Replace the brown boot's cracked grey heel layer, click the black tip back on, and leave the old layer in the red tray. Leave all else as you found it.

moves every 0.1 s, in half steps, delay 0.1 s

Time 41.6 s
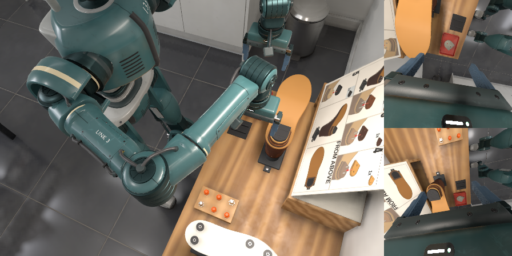C561 R522686350500600500408500539110e469636297 L539693407500600500408500540110e531645482

hold
hold
hold
hold
hold
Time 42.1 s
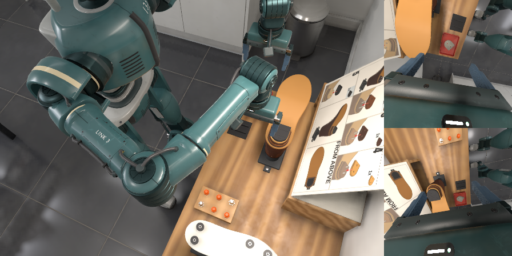C561 R522686350500600500408500539110e469636297 L539693407500600500408500540110e531645482

hold
hold
hold
hold
hold
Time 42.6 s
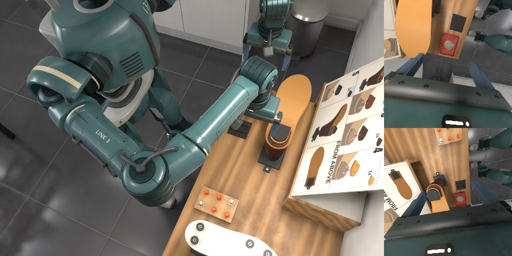C561 R522686350500600500408500539110e469636297 L539693407500600500408500540110e531645482

done
